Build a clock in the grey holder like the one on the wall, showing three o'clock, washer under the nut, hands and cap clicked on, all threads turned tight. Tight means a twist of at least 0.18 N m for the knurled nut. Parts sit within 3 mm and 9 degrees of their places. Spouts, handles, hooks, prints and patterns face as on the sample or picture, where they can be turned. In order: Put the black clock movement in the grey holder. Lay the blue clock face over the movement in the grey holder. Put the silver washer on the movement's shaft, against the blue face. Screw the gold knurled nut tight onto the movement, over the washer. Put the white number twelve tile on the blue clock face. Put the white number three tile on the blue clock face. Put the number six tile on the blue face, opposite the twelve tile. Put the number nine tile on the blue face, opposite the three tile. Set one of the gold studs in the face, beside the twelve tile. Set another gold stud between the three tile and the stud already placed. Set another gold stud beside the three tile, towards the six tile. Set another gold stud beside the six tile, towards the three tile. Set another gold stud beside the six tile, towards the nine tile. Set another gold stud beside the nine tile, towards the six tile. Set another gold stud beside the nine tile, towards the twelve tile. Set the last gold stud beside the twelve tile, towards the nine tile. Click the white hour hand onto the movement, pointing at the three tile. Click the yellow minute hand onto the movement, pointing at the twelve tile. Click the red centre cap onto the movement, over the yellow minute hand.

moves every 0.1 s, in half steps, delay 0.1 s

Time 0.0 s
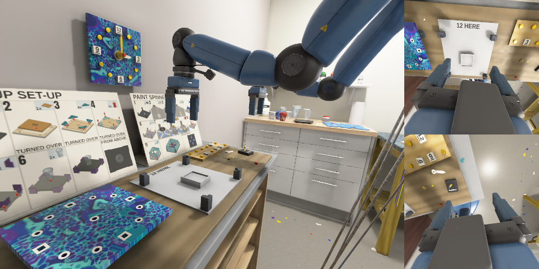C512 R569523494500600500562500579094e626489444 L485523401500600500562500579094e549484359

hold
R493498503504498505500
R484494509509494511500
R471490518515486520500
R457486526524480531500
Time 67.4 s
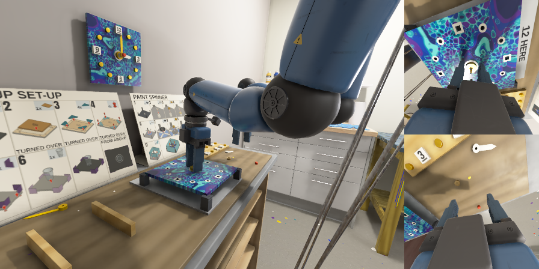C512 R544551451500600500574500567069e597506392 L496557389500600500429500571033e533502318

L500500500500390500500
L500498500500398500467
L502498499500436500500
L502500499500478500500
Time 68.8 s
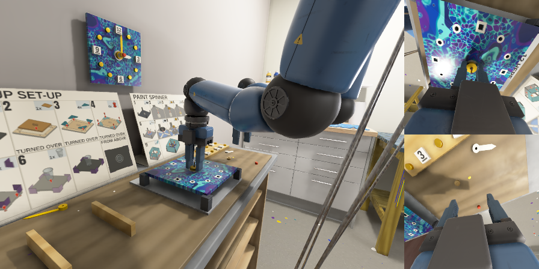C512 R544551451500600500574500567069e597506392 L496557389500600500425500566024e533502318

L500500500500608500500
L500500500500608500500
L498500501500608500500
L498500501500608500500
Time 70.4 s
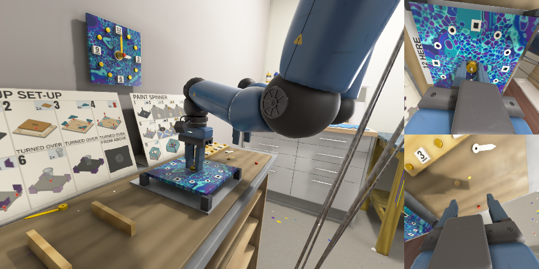C512 R544551451500600500574500567069e597506392 L496557389500600500567500425025e533502318

L500500500500612500500
L500500500500612500500
L500500500500606500500
L500500500500568500500
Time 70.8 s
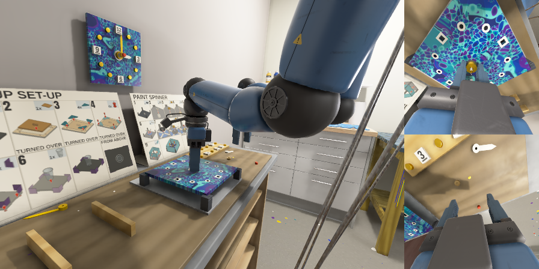C512 R544551451500600500574500567069e597506392 L496557389500600500491500400025e533502318

hold
hold
hold
R492500512500498500468 L500500500502504499510
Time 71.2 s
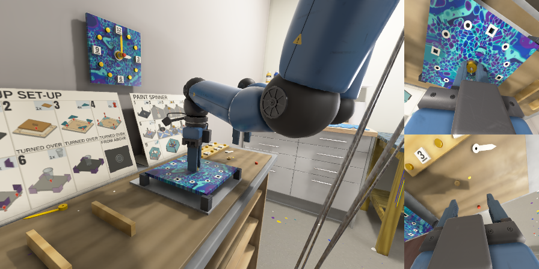C512 R544551451500600500574500567069e597506392 L496557389500600499473500404024e533502318

R484502524500494500500 L500498500
R473502539500490500500 L500484500
R463504552500486500500 L500466500500504500500
R452506567500484500500 L498456494500500500500
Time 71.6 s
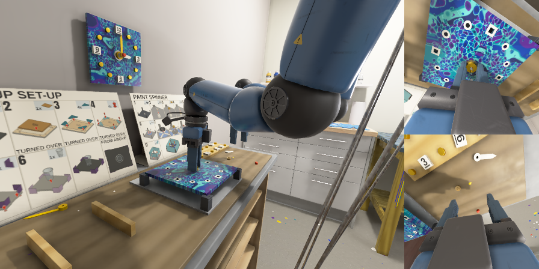C512 R540551457500600500570500571062e590505399 L496555389500600500472500404034e533502318

R445508578500482500500 L494458485500492500500
R441508584500482500500 L487468468500474500500
R439510585502482499500 L480480452500456500500
R441514584503482501500 L474488437500440500500
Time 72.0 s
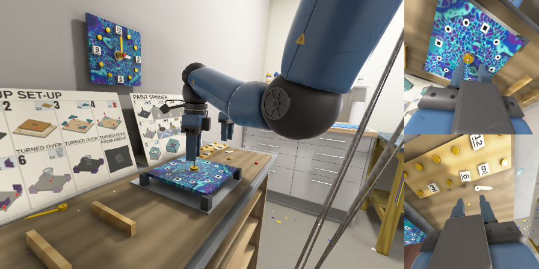C512 R527553475500600499560500580037e576499416 L493547384500600501486500401034e533503315

R445516578501484502500 L470490426500430500500
R453520566500486500500 L467492423500426500500
R464524549502488499500 L466496421497426499500
R480524530 L467498418497428499500
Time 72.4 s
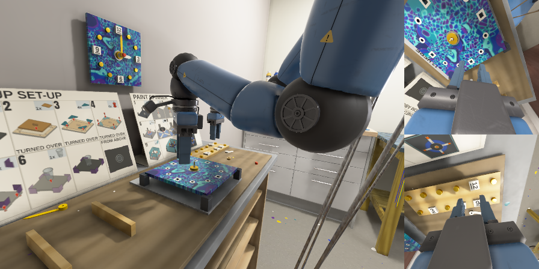C512 R516558491501600499550500586037e565488431 L486545368500600501538501408034e536505306

R490522513501498502500 L468498420500428500500
R497514503 L468498420500426500500
L467500418498426501500
L467504418498428501500
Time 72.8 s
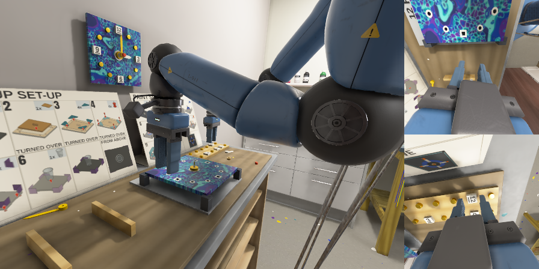C512 R514562494500600500549500587037e563485433 L479545350500600501582500443034e539506300

L466504421498428501500
L466506421498426501500
L467508423500426500500
L469510428500428500500
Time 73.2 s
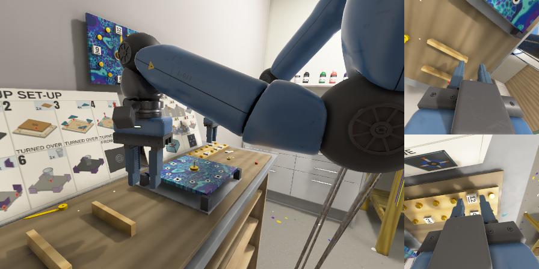C512 R514562494500600500549500587037e563486433 L471546333500600500600500496034e541506297

L474512437498428501500
L479512448498430501500
L484514461498436501500
L488514477498450501500
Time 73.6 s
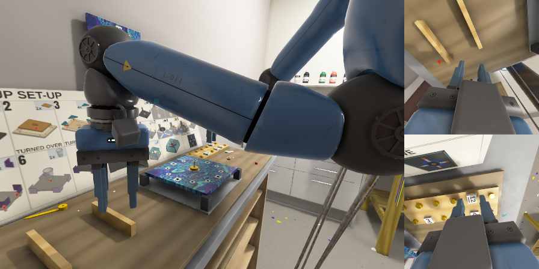C512 R514562494500600500549500587037e563486433 L466549320500600500588500548034e541506297

L495512487500468500500
L498506494500486500500
hold
hold
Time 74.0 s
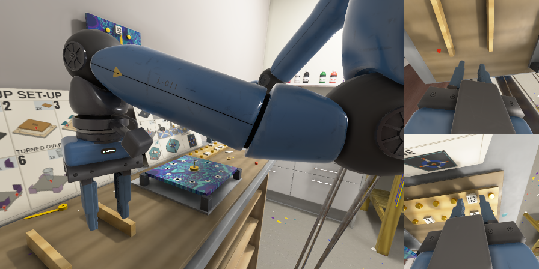C512 R514562494500600500549500587037e563486433 L465551317500600500576500565034e541506297

L501498502500500500500
hold
L500500500
R500502500
R502508499
